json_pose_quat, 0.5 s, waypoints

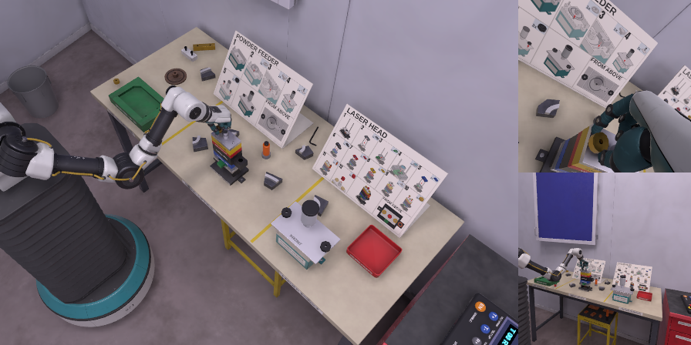R 597 -378 226, 0 0 -100, 99 -13 0, 4, tips 4 33 124, 28 59 126, 6 45 70, -10 42 62, -21 40 56. Base. Camera -19 -1217 1503, 38 39 -84, 72 -70 0
{"arm": {"position": [0.597, -0.378, 0.226], "rotation": [0.000, -0.753, -0.658, -0.002], "gripper": 0.004, "thumb": [0.004, 0.033, 0.124], "index": [0.028, 0.059, 0.126], "middle": [0.006, 0.045, 0.070], "ring": [-0.010, 0.042, 0.062], "little": [-0.021, 0.040, 0.056]}, "base": [0.000, 0.000, 0.000]}

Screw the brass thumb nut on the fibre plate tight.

{"arm": {"position": [0.596, -0.378, 0.227], "rotation": [-0.001, -0.753, -0.658, 0.003], "gripper": 0.000, "thumb": [0.018, 0.042, 0.121], "index": [0.018, 0.050, 0.122], "ring": [-0.010, 0.042, 0.061], "little": [-0.021, 0.041, 0.057]}}
